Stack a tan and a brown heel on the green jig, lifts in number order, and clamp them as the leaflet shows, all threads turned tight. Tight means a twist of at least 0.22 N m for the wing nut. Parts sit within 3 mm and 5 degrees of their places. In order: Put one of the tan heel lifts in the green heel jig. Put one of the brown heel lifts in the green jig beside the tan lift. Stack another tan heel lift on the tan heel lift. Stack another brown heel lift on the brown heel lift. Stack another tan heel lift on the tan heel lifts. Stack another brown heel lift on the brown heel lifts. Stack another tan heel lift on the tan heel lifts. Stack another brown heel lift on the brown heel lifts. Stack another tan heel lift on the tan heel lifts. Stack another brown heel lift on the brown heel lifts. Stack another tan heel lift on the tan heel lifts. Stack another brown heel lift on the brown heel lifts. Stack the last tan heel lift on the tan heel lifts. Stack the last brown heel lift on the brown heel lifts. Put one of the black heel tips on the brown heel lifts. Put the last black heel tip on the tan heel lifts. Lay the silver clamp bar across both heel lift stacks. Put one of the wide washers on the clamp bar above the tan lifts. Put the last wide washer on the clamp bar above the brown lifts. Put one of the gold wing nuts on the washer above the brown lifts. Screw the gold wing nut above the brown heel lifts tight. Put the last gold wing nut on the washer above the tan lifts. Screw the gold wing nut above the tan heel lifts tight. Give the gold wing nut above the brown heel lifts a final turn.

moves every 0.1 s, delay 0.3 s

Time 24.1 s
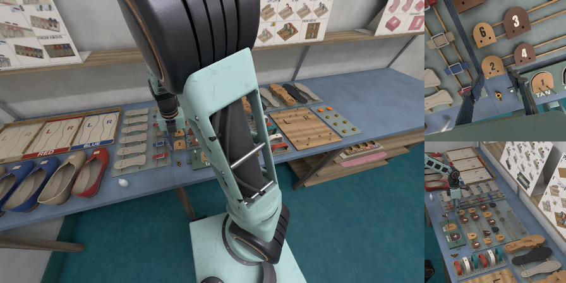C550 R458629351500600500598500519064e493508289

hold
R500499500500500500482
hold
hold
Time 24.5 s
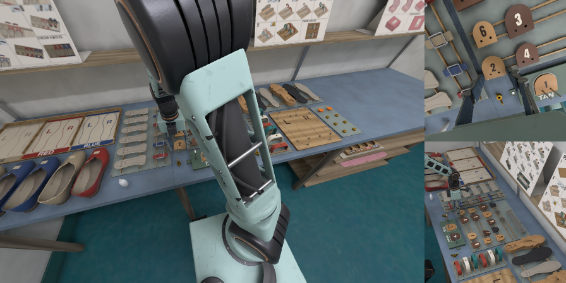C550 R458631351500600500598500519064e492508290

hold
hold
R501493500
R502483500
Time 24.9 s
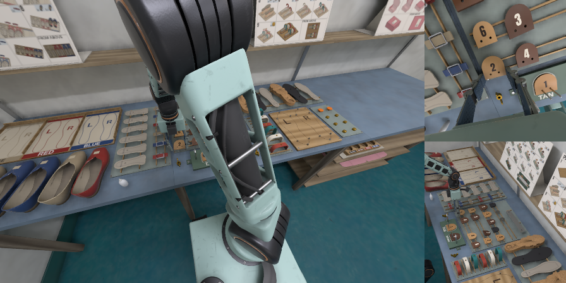C550 R458631351500600500598500519057e492508290

R511475495
R524472489500499500500
R535471485500498500500
R540476483499498499500
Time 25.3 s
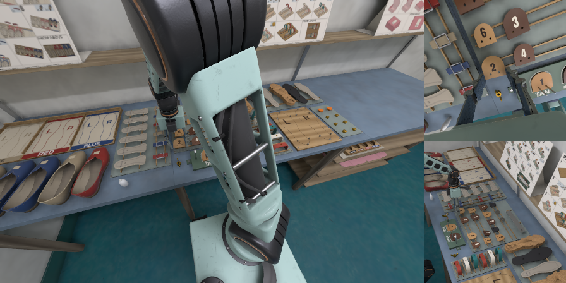C550 R459626351500600500598500519056e494507288

R543480482499497499500
R542482482499497499500
R542488482499498499500
R541500482499498499500
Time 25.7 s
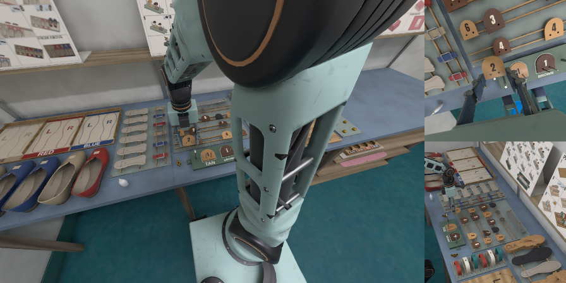C550 R474614345499600501598500522056e510501279

R530513487499498499500
R513521494
R502521500
R500515501
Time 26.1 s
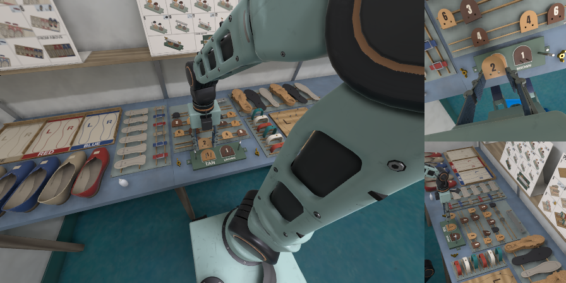C550 R492612337499600500597501526056e526499269

R500507500
hold
hold
hold
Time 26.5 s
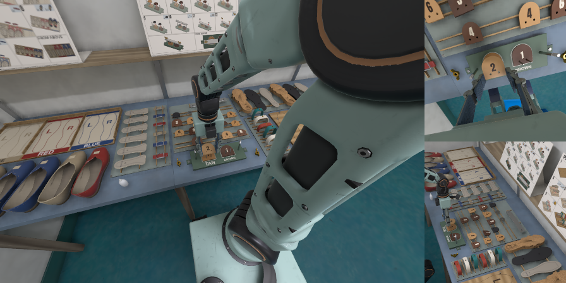C550 R494619337500600500597500526056e524499271

hold
R499502500
R499503500
R500505500
R500505500
R500505500
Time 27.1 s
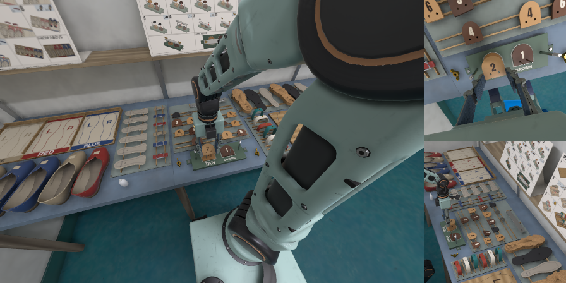C550 R493620337500600500597500526056e523499272

R500505500
R500506500
R500506501
R500505500
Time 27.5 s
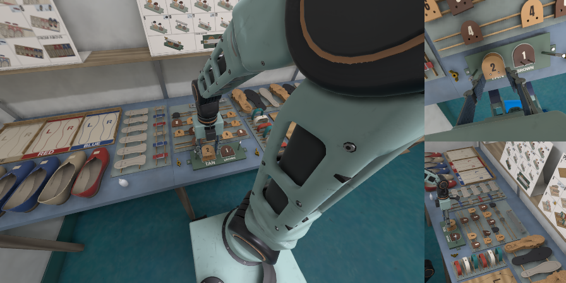C550 R493622337500600500597500526056e522499273

R500505500
R500505500
R500506500
R500506500
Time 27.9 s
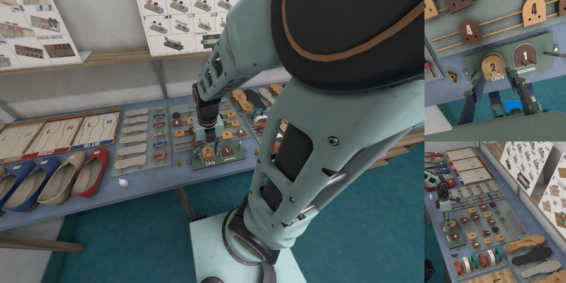C550 R493624337500600500597500526056e520499274

R500505500
R500505500
R500505500
R500505500
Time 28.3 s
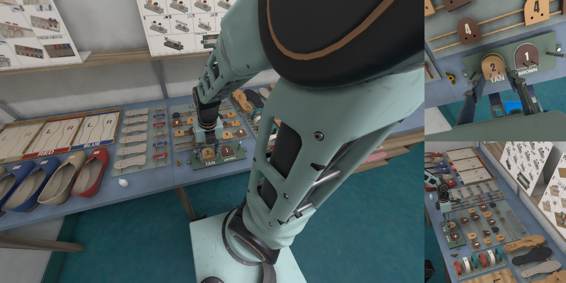C550 R493627337500600500597500526056e519500275

R500504500
hold
hold
R500500500500500500510
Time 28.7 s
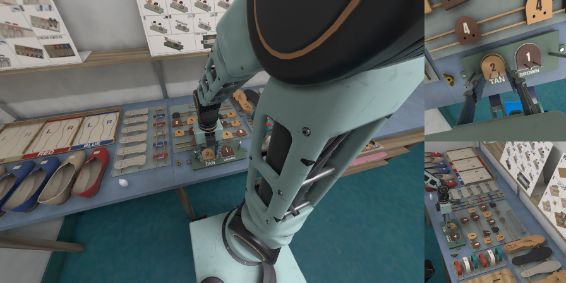C550 R493629337500600500597500526056e517500276

R500500500500500500507
hold
hold
R500498500
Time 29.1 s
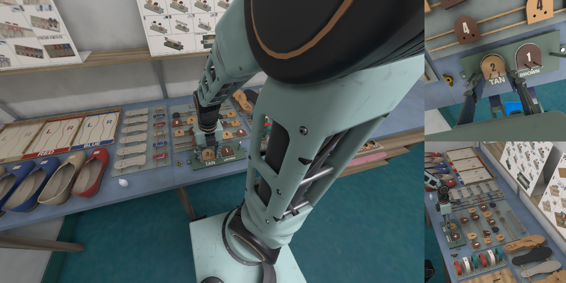C550 R493630337500600500597500526058e517500277

R500489500
R500476500
R500463500
R499455502
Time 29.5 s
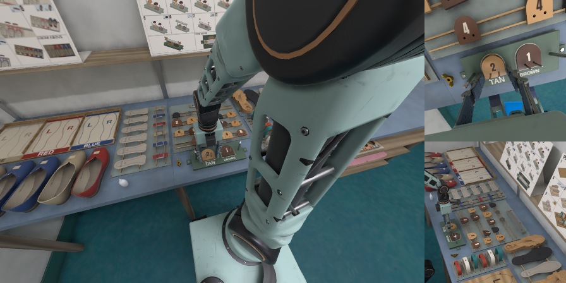C550 R493629337500600500597500526064e517500276

R494456507
R488464515
R478484526
R471503534
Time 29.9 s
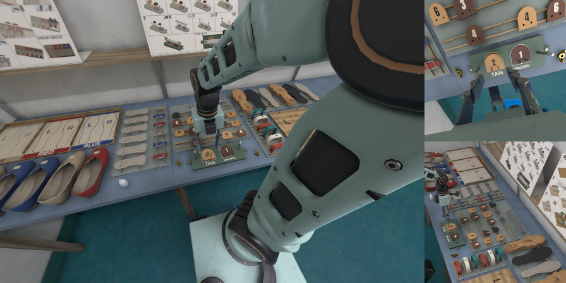C550 R493612338500600501597500526064e526499269

R468512538
R469514538e455511532
R469515538e457514531
R469515538e462517531
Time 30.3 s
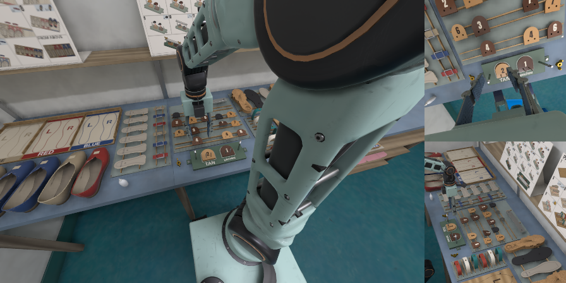C550 R484606347500600500597500526064e518499275

R470515538e466519531
R469515538e469522530
R468514538e471525530
R469516538
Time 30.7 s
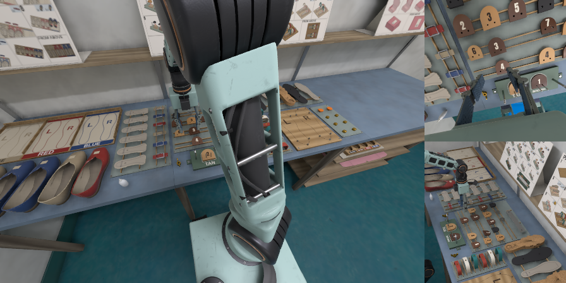C550 R469613365501600499597500526064e499506290

R471519536
R473522533
R481524522
R490524511
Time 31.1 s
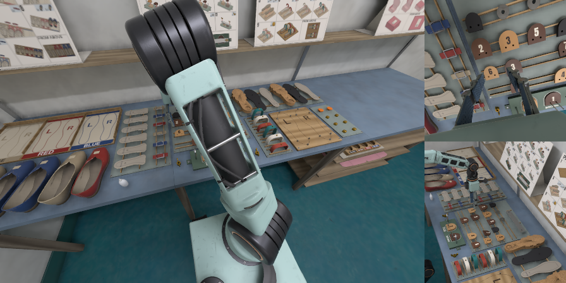C550 R457618380501600499597500526064e486517304

R496518505
R499510502
hold
R500501500
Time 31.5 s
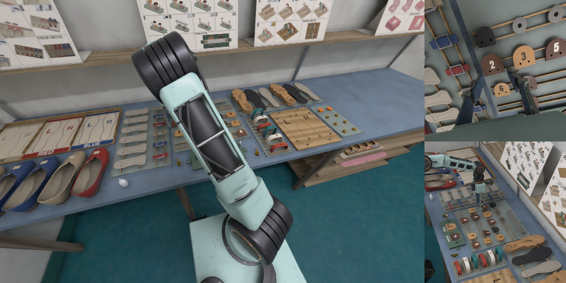C550 R448629390500600499597500526064e479528314

hold
hold
R500500500501500500482
hold
hold
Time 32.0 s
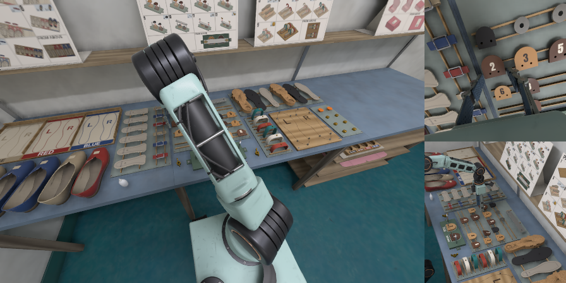C550 R448631390500600500597500526064e478529314

hold
R500498500
R501489499
R505480496
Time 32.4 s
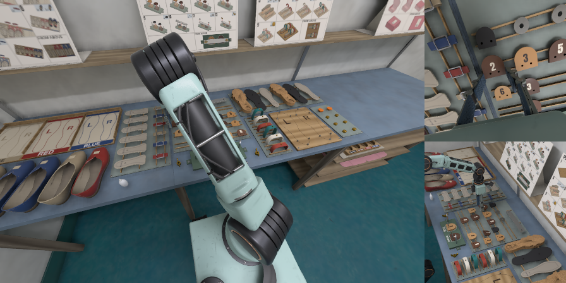C550 R448631390500600500597500526057e478528314

R518478487
R531482478
R538488473
R540494471
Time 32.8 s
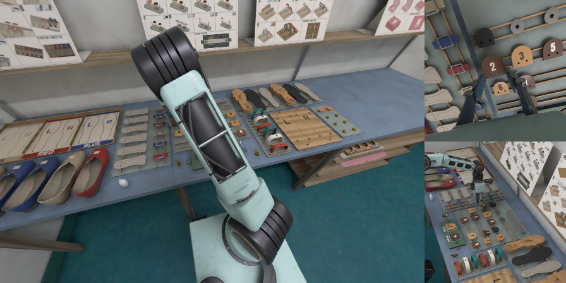C550 R450625389500600501597500526056e480526312

R540497471
R540496471
R540496471
R540497471
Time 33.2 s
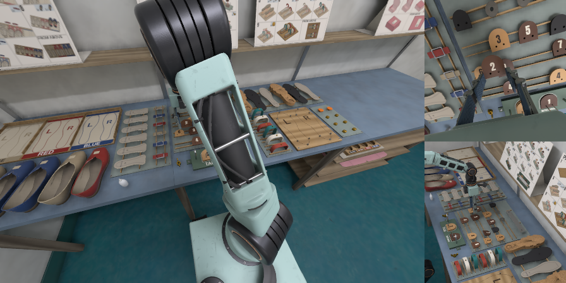C550 R464621379499600501597500526056e490514302

R540497471
R540497471
R540497471
R539497471
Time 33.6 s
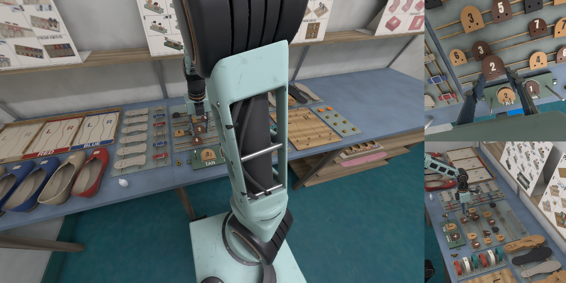C550 R484619364499600501597500526056e502505291

R540497471498500499500
R539498473
R532500478
R523502483
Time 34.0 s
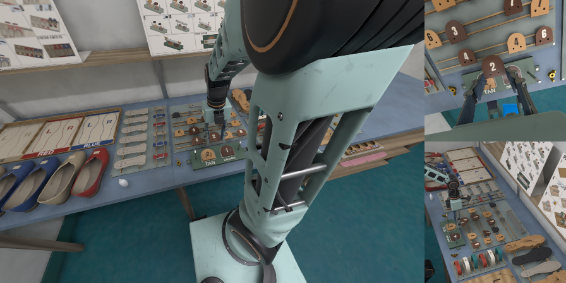C550 R502618352499600501596500526056e516500280

R513504491
R505505497
hold
R500501499
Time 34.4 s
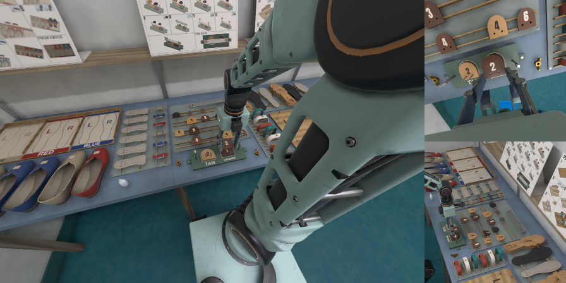C550 R515618343500600500597500526056e526499271

hold
R500500500
hold
hold
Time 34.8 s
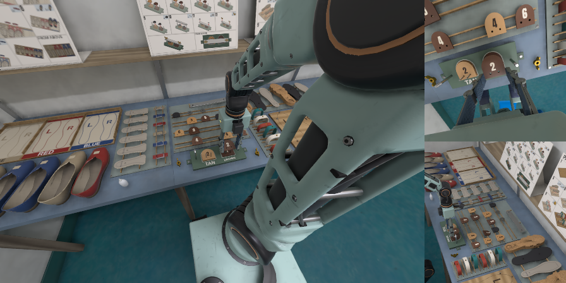C550 R516619342500600500597500526056e526499271

R500502500
R500504500
R500505500
R500505500
R500505500
R500505500
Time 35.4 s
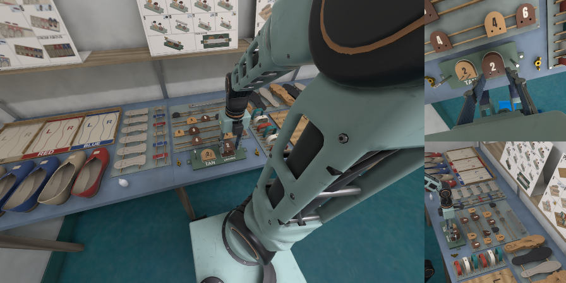C550 R516621342500600500597500526056e525499272

R500505500
R500506500
R500506500
R500505500
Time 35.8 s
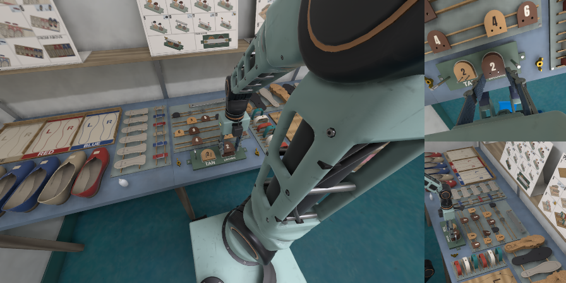C550 R516623342500600500597500526056e524499273

R500505500
R500505500
R500505500
R500505500
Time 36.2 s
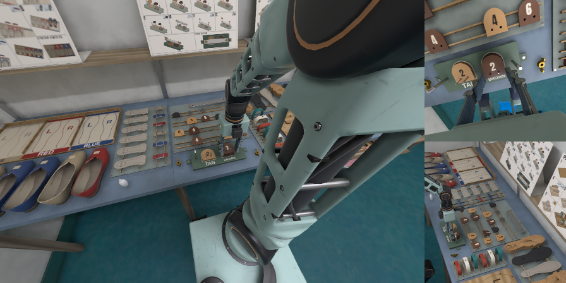C550 R516625342500600500597500526056e523499275

R500506500
R500506500
R500505500
hold
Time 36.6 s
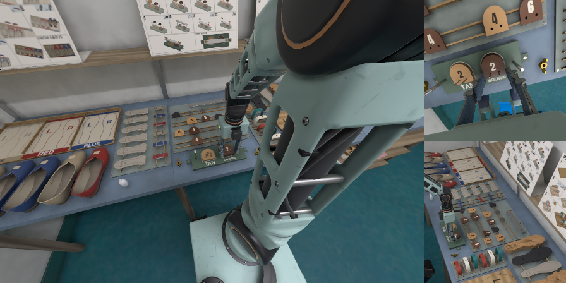C550 R516628342500600500597500526056e521500276

hold
R500500500500499500510
R500500500500499500505
hold
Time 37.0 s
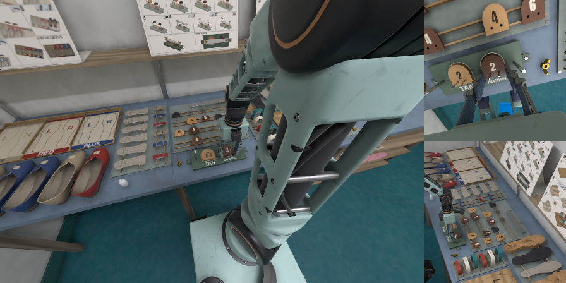C550 R516629342500600500597500526056e520500278

hold
hold
R500493500
R499482501
R491476509
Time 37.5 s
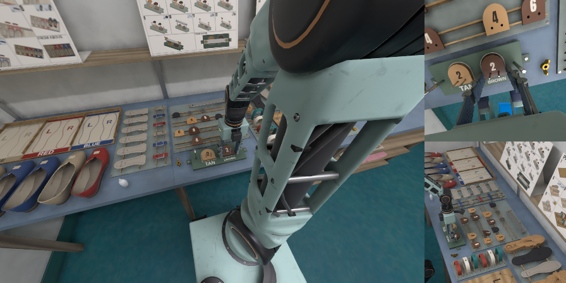C550 R516629342500600500596500527062e520500278

R480478523
R471486534
R467496539e466507530
R466502540500499500500e463511533
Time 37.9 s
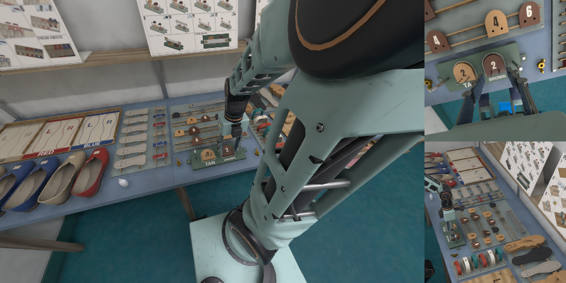C550 R514623344500600500596500527062e523499275

R465503540e466513532
R466503541501499501500e470516531
R466503540
R466503540
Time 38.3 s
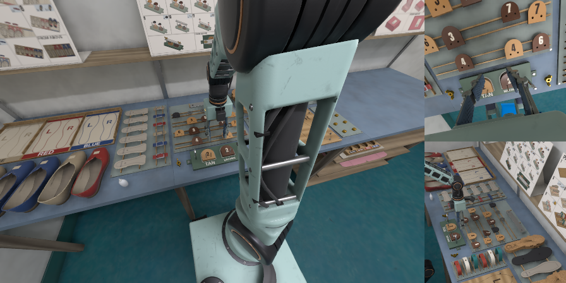C550 R500619360501600499596499527062e510503287

R466503540501499501500
R465506541
R467509539501499500500
R473514532
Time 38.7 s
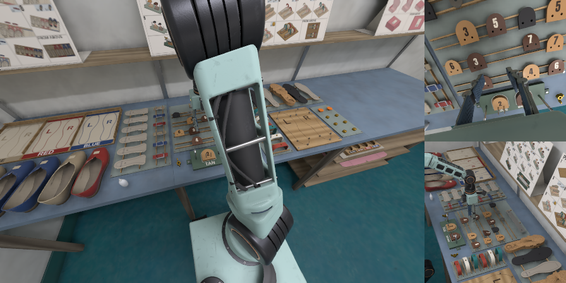C550 R485621377500600499596500528062e496511300

R483520521
R492519509
R498513503
R501507501
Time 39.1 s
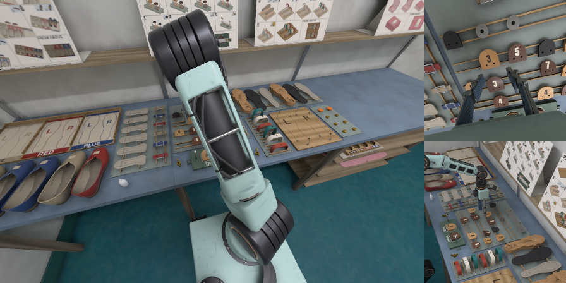C550 R470625393501600499596500530062e487523314

R501502500
hold
hold
R500500500500500500482
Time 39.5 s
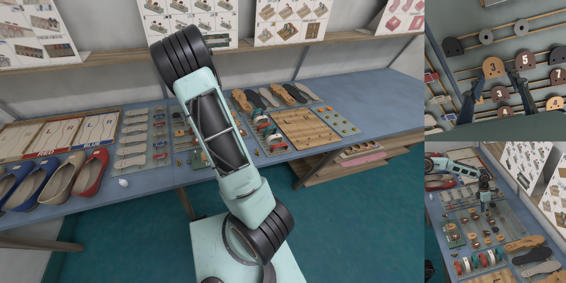C550 R468631396500600499596500530062e485526317

hold
hold
hold
hold
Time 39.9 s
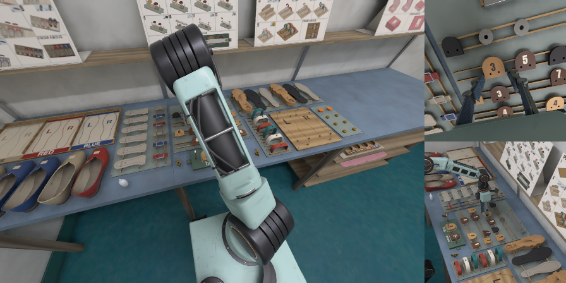C550 R468631396500600500596500530059e485526317

R500493499
R501482498
R506477486
R513479469
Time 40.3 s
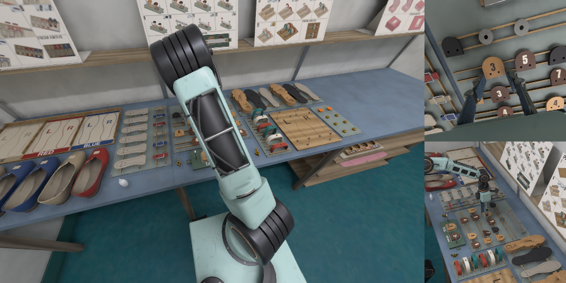C550 R468631396500600500596500530054e485526317

R517485458500501500500e514470463
R519492453e516472462
R520496451499501500500e520474463
R520496451
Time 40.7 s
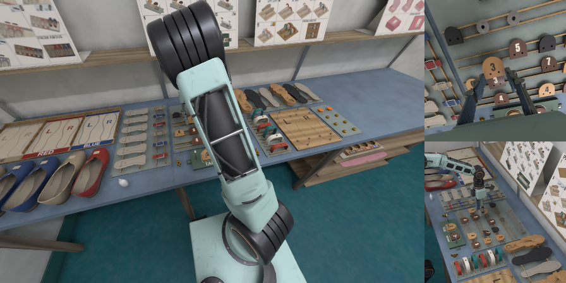C550 R472622387500600501596500529054e489519310

R520496452499501499500
R520496452499501499500
R520496452
R519496452498501500500
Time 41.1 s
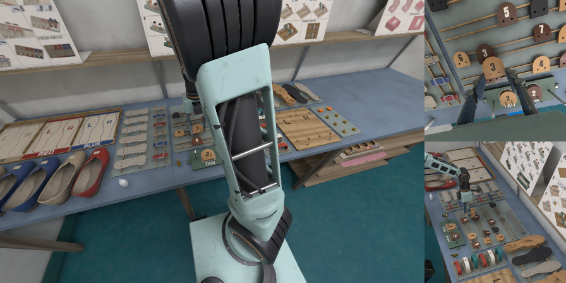C550 R480620368499600501596501528054e499507293

R517498458
R514500466
R508503478499500499500
R504505489
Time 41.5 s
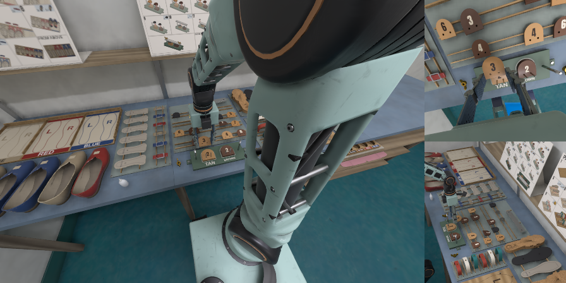C550 R490618345499600501596501527054e515500278

R502504497
hold
R500500500
hold
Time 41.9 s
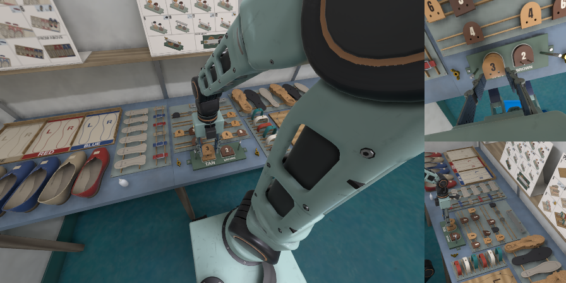C550 R493620336500600500596500527054e524499271

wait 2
R500501500
R500503500
R500504500
R500505501
R500505500
R500505500
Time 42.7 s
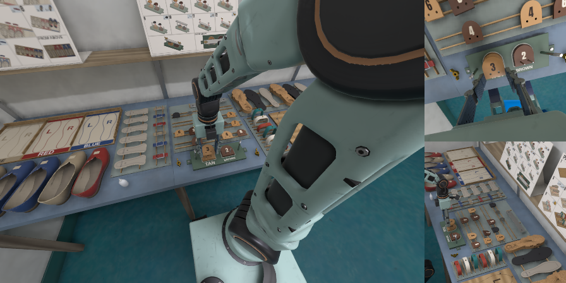C550 R493620336500600500596500527054e523499272

R500505500
R500506500
R500506500
R500505500
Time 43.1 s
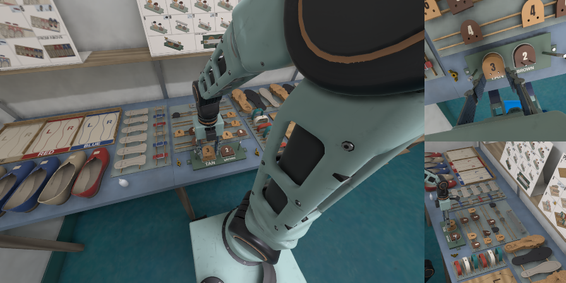C550 R494622336500600500596500527054e522499273

R500505500
R500505500
R500505500
R500505500
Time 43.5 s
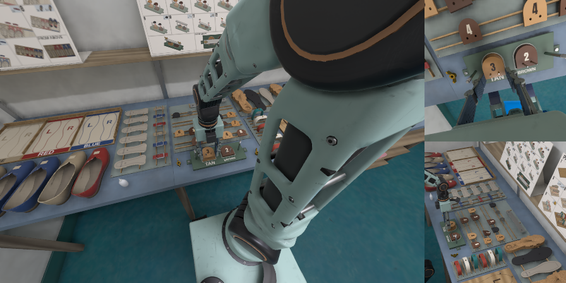C550 R494625336500600500596500527054e520499274

R499505500
R499504500
R500502500
hold
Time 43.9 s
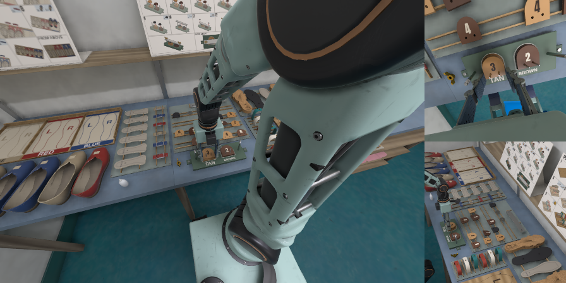C550 R494627336500600500596500527054e518500275

hold
R500500500500500500510
R500500500500500500507
hold
